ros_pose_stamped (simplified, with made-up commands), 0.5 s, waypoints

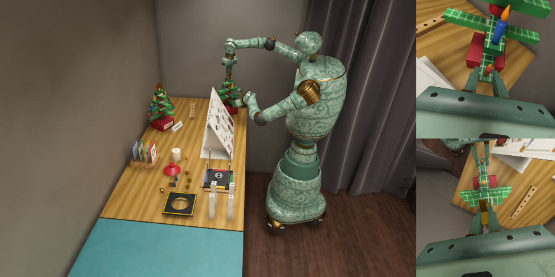R 607 -230 1103, 0 1 -100, 61 79 1, 11. L 525 -149 892, 56 -53 -64, -70 -71 -1, 29. Base. Camera 163 1825 1954, 23 -79 -56, -96 -28 0
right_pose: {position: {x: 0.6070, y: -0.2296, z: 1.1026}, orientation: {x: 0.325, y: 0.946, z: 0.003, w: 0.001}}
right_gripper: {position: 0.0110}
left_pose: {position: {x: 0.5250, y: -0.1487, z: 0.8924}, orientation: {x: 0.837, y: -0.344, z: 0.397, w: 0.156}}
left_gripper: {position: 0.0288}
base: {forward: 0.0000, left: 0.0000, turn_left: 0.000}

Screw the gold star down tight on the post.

right_pose: {position: {x: 0.6083, y: -0.2286, z: 1.1020}, orientation: {x: 0.759, y: 0.652, z: 0.004, w: -0.003}}
right_gripper: {position: 0.0000}
left_pose: {position: {x: 0.5252, y: -0.1488, z: 0.8921}, orientation: {x: 0.837, y: -0.344, z: 0.395, w: 0.156}}
left_gripper: {position: 0.0187}
base: {forward: 0.0000, left: 0.0001, turn_left: 0.000}
